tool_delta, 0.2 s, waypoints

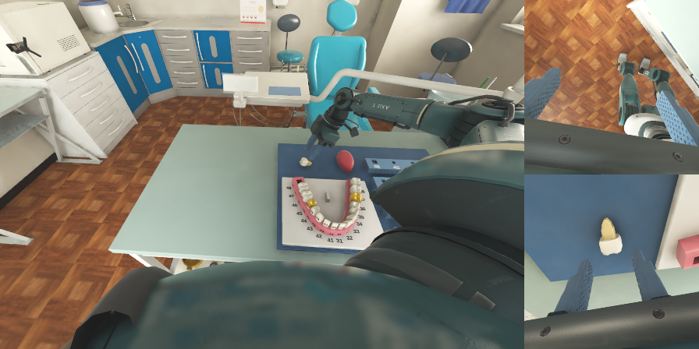R 173 465 530, -37 93 -3, 7 0 -100, 44. L -444 70 47, 0 100 0, 86 0 50, 110. Base. Head -30 48. Camera 540, 0 74 67, 100 0 0

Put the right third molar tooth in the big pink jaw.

R489500503500528501500 L500500500 B500500500 E501500
